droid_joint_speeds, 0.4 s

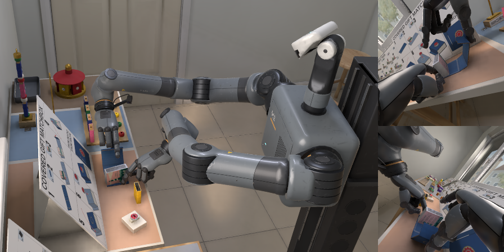R joints 44 46 -20 71 117 -91 -71, 593 -190 834, -9 45 -89, -6 89 45, 71, tips 17 -13 122, 29 105 124, 6 44 75, -13 40 67. L joints 89 2 -89 73 -136 99 -58, 503 -138 746, 24 10 -97, -83 -50 -25, 0, tips 35 -77 95, 29 -106 122, 6 -40 64, -13 -38 59. Torso joints 514. Base. Camera 531 977 1781, -12 -80 -58, -99 9 8

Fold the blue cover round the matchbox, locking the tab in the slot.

[-0.01, 0.01, 0.00, 0.02, 0.00, 0.01, 0.01, 0.26, 0.000, 0.000, 0.000, 0.000, 0.000, 0.000, 0.000, 0.000, 0.000, 0.000, 0.000, 0.000, 0.00, 0.00, 0.00, 0.01, 0.00, 0.01, 0.01, 1.00, 0.000, 0.000, 0.000, 0.000, -0.007, -0.003, 0.000, 0.000, 0.000, 0.000, 0.000, 0.000, 0.000, 0.000, 0.000, 0.000]
